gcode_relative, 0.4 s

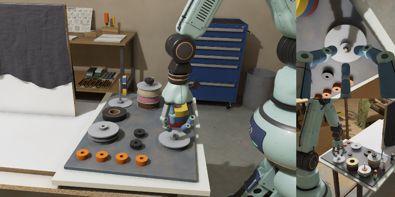R 371 96 135, 0 0 -100, -27 96 0, 36, tips 0 -26 147, 23 13 147, -22 13 146. Base. Camera 411 840 554, 6 -91 -41, -100 -7 2

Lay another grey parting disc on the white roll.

G91 G1 X0.6 Y-0.4 Z-30.3 A0.0 B0.0 C0.0 S26.5
M100 (thumb) 0.0 5.9 0.0
M100 (index) -3.9 -2.5 -0.2
M100 (middle) 4.2 -3.3 -0.1
